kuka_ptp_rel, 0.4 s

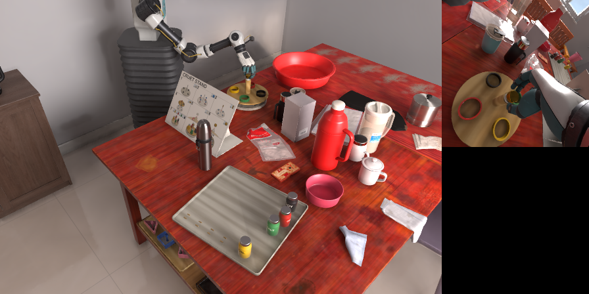R joints 39 -1 77 -29 -89 46, 598 -298 170, 0 0 -100, 63 -78 0, 35, tips 15 22 124, 24 71 126, 6 71 125, -10 41 61, -22 39 57. Torso joints 341. Base. Camera 538 -2105 1124, -4 77 -64, 100 5 0

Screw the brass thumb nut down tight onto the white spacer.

PTP_REL {A1 -3.00, A2 11.51, A3 9.34, A4 37.21, A5 2.62, A6 -41.00}
SET_ring({ring_x 0.1, ring_y 0.0, ring_z 3.4})
SET_little({little_x 0.9, little_y 0.2, little_z 1.3})
